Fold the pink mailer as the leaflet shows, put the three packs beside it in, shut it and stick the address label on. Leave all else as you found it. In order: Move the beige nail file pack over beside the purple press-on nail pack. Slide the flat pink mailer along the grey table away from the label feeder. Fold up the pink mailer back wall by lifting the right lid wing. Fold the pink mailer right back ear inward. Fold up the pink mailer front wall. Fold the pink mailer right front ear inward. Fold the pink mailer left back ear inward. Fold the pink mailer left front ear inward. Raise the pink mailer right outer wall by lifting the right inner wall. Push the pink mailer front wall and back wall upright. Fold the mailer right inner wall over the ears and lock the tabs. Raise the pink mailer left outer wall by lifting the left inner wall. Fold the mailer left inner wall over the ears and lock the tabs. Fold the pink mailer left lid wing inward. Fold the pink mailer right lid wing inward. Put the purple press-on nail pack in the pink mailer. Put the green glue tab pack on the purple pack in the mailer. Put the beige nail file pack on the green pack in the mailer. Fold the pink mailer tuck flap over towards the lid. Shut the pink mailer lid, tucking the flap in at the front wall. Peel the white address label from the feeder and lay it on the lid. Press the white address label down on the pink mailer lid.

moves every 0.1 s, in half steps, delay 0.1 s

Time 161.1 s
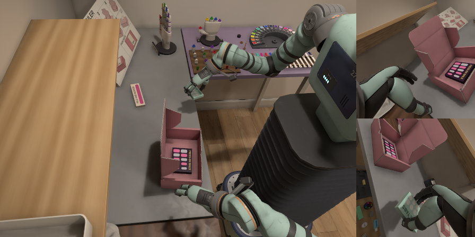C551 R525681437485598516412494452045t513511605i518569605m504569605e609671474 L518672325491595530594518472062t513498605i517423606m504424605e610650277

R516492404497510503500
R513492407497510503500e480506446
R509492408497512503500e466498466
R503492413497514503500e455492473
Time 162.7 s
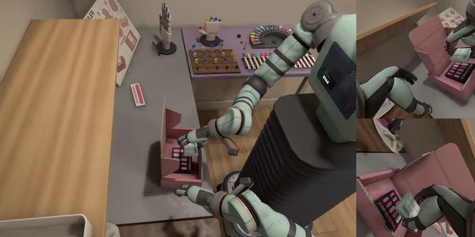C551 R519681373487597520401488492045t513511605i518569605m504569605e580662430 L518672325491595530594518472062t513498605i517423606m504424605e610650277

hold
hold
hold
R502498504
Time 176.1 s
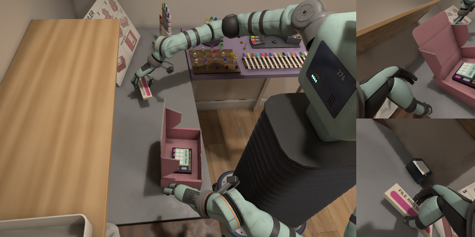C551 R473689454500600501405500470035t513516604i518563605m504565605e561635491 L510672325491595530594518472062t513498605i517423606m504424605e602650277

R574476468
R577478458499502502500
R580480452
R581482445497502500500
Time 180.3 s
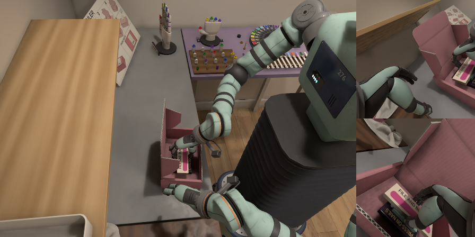C551 R513695372500600500400500503035t513516604i518563605m504565605e563657441 L510672325491595530594518472062t513498605i517423606m504424605e602650277

Rt500499500i500501500m500502500
Rt500498500i500502500m500502500
Rt500499500
Rt500498500i500502500m500502500
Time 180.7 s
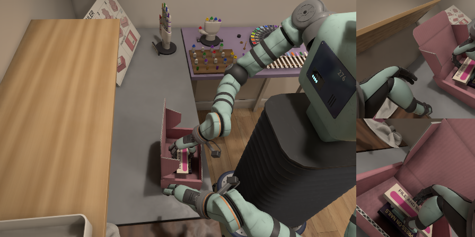C551 R513695371500600500400500503039t513514604i518565605m504566605e563657441 L510672325491595530594518472062t513498605i517423606m504424605e602650277

Rt500496500i500503500m500502500
R502496501m500502500
Ri500502500
Rt500498500i500502500m500502500
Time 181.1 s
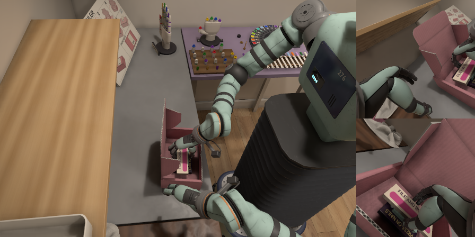C551 R513695371500600500400500503044t512511604i518568605m504568605e563657441 L510672325491595530594518472062t513498605i517423606m504424605e602650277

Rt500496500i500504500m500504500
R500494503
hold
hold
hold
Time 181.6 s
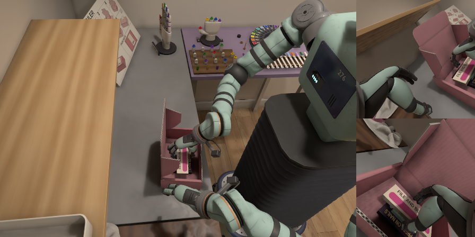C551 R512694372500600500400500503052t512507604i518572605m503572605e563657441 L510672325491595530594518472062t513498605i517423606m504424605e602650277

R504456501 L496500505509502489500t500502500i500499500m500498501
R510418501497498503500t500503500i500497500m500497500 L491506508520504480500t500503500i500497500m500496501
R531412503491496514500t501504500m500499500e508508509 L489506507522504477500t500504500m500496500
R551418504485494521500t500502500m500498500e516516524 L489506507522504477500i500497500
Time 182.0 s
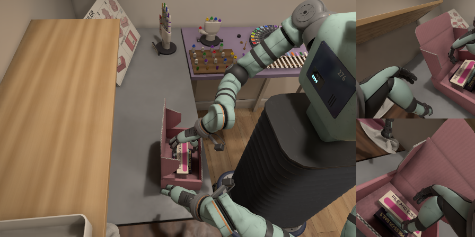C551 R514683371497600498400497502051t512507604i518571605m503571605e563657440 L509673326501592539595511472066t513500605i517421606m504421606e599649277

R550424506483492523500t500501500e515516523 L489506509522502477500t500503500i500497500m500497500
R536430507485492518500t500505500i500496500m500498500e509508518 L489506509522502477500t500503500i500497500m500497500
R528434508486494514500t500502500i500498500e504504514 L489508507522500477500t500503500i500497500m500496500
R521438510485494511500t500504500i500495500m500495500e501500514 L489508507522498477500t500503500i500497500
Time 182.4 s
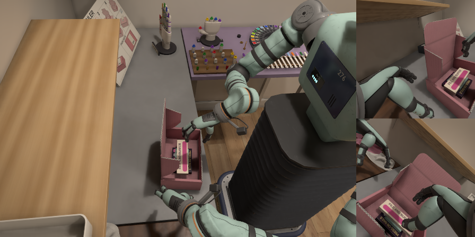C551 R523667372483597485402482498045t513511605i518568605m504570605e566660445 L506675328518582554596498470074t513504605i518417606m504418605e592647280

R515444513487494510500t500504500i500495500e498500514 L491508508522498477500t500503500i500497500m500497500
R511450515488496505500t500504500m500495500e497498513 L491506508522498477500t500503500m500497500
R507468511492498504500t500504500i500497500m500495500 L491508508522498477500t500502499i500498499m500497500
R505488504i500498500m500499500 L491510508522496477500t500502499m500497500
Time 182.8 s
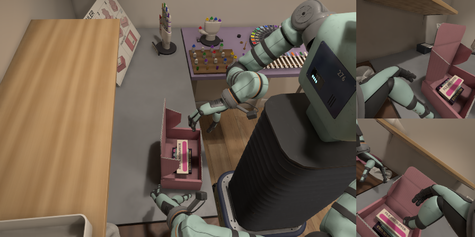C551 R525656374478594475403476496036t513515605i518563605m504565605e566661448 L504677329531566568594486470081t513508604i518414605m504414605e586647284

Rt500501500i500499500m500499500 L491508508521494478500t500502500i500496499m500497500
Rt500502500i500498500m500499500 L494506508517496480500
Rt500506499i500496500m500497500 L498504506510498488500
Rt500501500i500501500m500499500 L499500504504498495500
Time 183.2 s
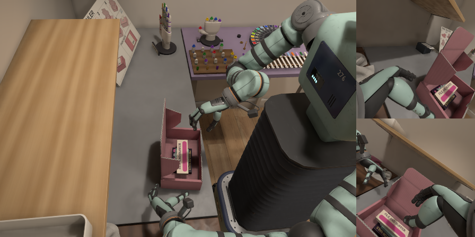C551 R525656374477594475403475496033t513517605i518561605m504563605e566660448 L502679331538551577592476470081t513509604i518413605m503411605e580646289

Rt500499500i500502500 L500498503501498498500
Ri500502500
hold
hold
R477458502496498502500 L501510527
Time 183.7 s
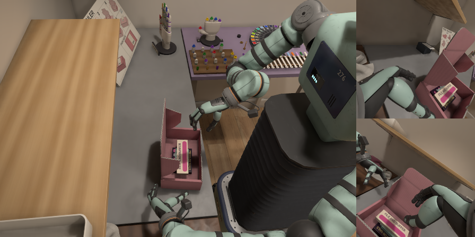C551 R525656374477594475403475496032t513517604i518562605m504562605e566660448 L502679331539548579592474471081t513510603i518412605m503411605e579646290

R453420500492498506500 L501524551
R442422498493500505500e453456484 L500526552500498500500
R438436492496500502500e452452486 L501520548
R430454478500504497500e451446474 L506514542
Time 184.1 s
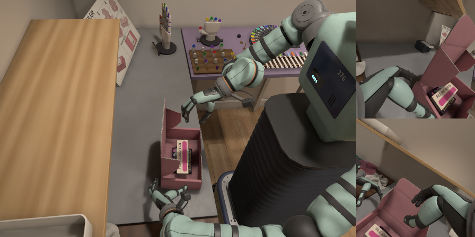C551 R516643373475593471404473496032t513517604i518561605m504562605e559655445 L502684339538548579592474471081t513510603i518412605m503411605e579649294

R423470464502508494500t500502500i500498500m500498500e442428472 L511512533
R432484463502508494500t500504500m500499500e453432476 L510512522
R446498470503506497500t501512498i500493499m500497500e473454480 L508512515
R467524483502504501500t500503500i500497500m500496500e491484495 L508512509
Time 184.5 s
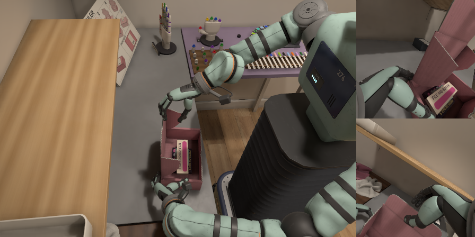C551 R500637367478594473403477500029t513519604i518560605m504561605e549641440 L503688347538548579592474471081t513510603i518412605m503411605e580652297

R485544493500502506500t500506499i500496500m500497500 L506514505
R497546500499500507500t499498501i500500501 L503512503
R502538504t499500500i500499500 L502510501
R503520503500500503500t501510497i499492498m500496499 L503506503
